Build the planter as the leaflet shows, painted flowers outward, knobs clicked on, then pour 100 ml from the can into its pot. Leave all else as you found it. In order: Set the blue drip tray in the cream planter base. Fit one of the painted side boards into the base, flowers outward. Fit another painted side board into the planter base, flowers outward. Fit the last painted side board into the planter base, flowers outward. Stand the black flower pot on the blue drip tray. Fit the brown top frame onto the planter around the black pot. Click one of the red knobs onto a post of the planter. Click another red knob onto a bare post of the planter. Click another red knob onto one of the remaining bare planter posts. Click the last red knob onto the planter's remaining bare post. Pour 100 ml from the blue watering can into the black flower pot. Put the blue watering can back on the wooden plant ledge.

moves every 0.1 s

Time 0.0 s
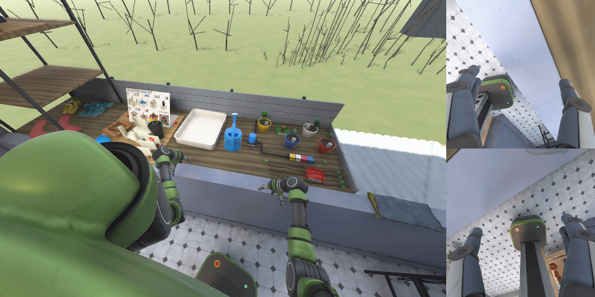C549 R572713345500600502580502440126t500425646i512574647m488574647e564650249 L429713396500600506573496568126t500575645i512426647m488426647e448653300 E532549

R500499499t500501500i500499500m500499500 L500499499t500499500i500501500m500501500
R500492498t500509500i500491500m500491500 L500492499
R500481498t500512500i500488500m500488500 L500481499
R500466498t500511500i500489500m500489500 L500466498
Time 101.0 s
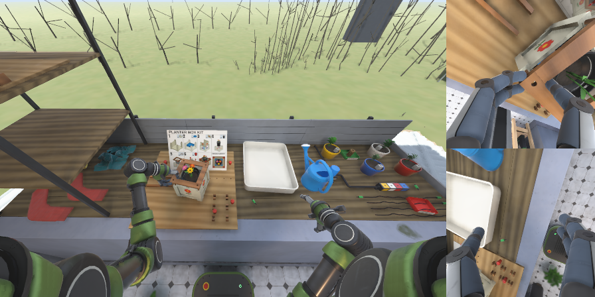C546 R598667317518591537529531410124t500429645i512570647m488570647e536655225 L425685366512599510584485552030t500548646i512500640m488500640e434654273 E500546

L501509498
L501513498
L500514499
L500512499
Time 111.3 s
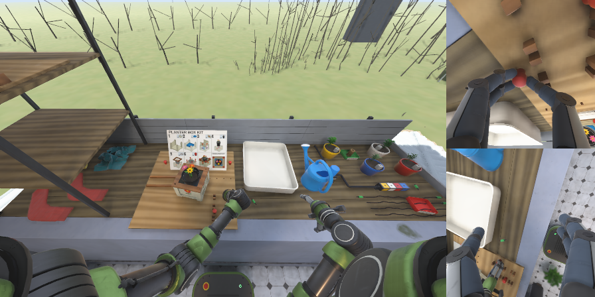C546 R598667317518591537529531410124t500429645i512570647m488570647e536655225 L515720354515596523416500554014t500516644i512486647m488485646e465654267 E500546

hold
hold
hold
L498500500
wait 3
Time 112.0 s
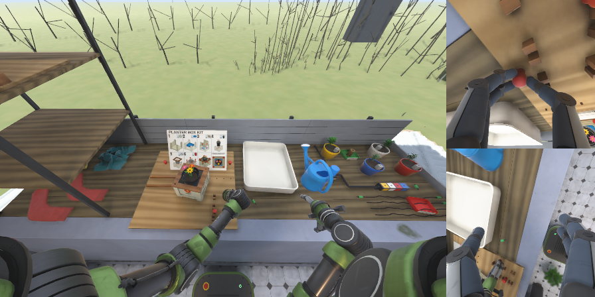C546 R598667317518591537529531410124t500429645i512570647m488570647e536655225 L514721354515596523416500554014t500516644i512486646m488485646e465654267 E500546

L496490499500499500500
L491479500
L479466501500497500500
L466458503500495500500
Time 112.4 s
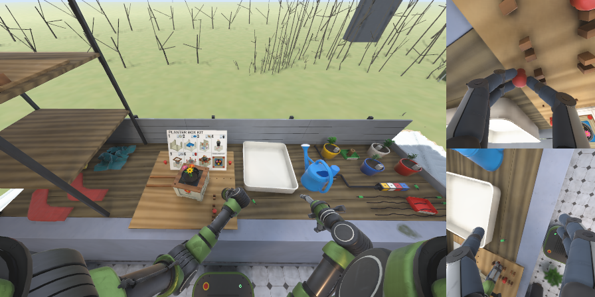C546 R598667317518591537529531410124t500429645i512570647m488570647e536655225 L512716354514596523415500553014t500516644i512486646m488485646e464655266 E500546

L452455504500493500500
L443454505500491500500t500481492i500517493m500516493
L438454506500491500500t500479490i500519492m500518492
L437454506500490501500t500477489i500521491m500520491
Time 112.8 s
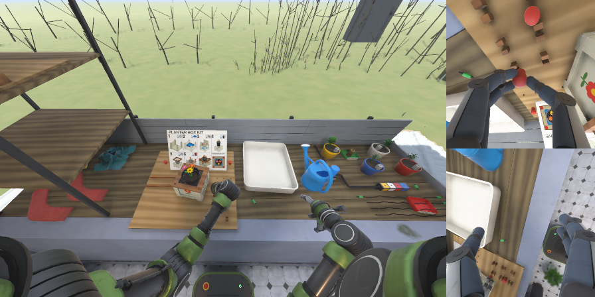C546 R598667317518591537529531410124t500429645i512570647m488570647e536655225 L497702356513596524411500546014t500516644i512486646m488485646e458657263 E500546

L436454506500491501500
L437455506500490501500
L439458505500491500500i500520491
L444463505500491500500
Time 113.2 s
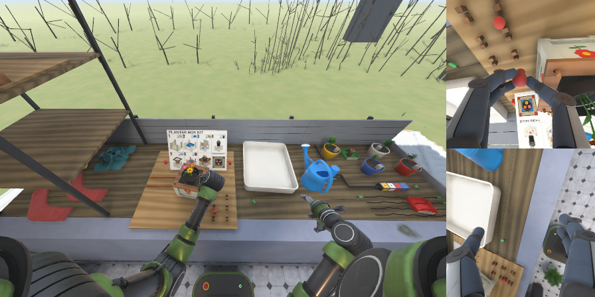C546 R598667317518591537529531410124t500429645i512570647m488570647e536655225 L477688358510596525407500536013t500516644i512486646m488485646e454657262 E500546

L455475504500493500500
L467486503500495501500
L480495501
hold
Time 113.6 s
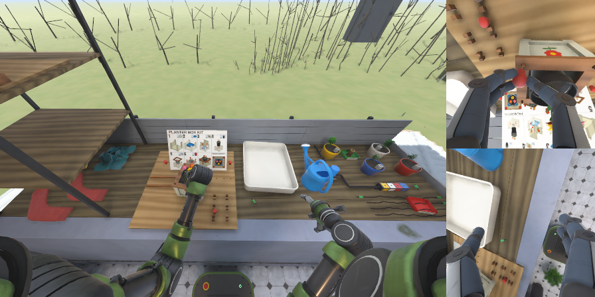C546 R598667317518591537529531410124t500429645i512570647m488570647e536655225 L466682360509596526405500531013t500516644i512486646m488485646e452657263 E500546

hold
hold
hold
L499501499499500498500
L499502498497500496500
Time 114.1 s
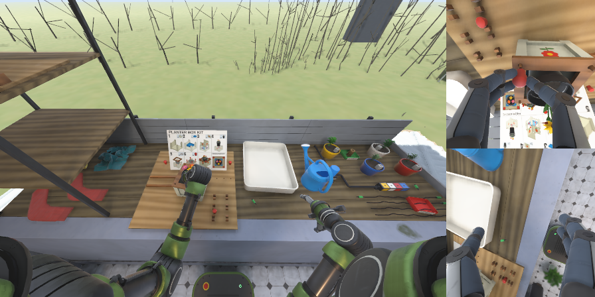C546 R598667317518591537529531410124t500429645i512570647m488570647e536655225 L464682360508596526405500530013t500516644i512486646m488485646e452657263 E500546

L498502498496500495500
L498502498496500495500
L498501499497500497500
hold
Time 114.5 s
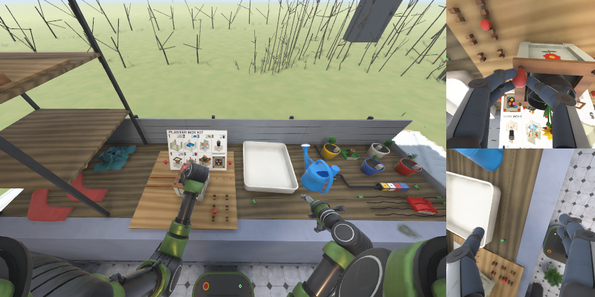C546 R598667317518591537529531410124t500429645i512570647m488570647e536655225 L464683359512597522405505530013t500516644i512486646m488485646e451657264 E500546

hold
hold
L500502498
L500505498500500499500
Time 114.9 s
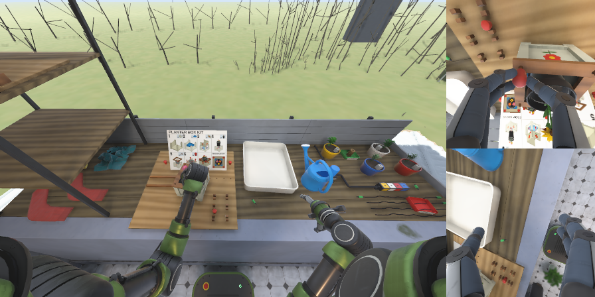C546 R598667317518591537529531410124t500429645i512570647m488570647e536655225 L464683359513597521405506530013t500516644i512486646m488485646e451657264 E500546

L500507498
L500508499
hold
hold
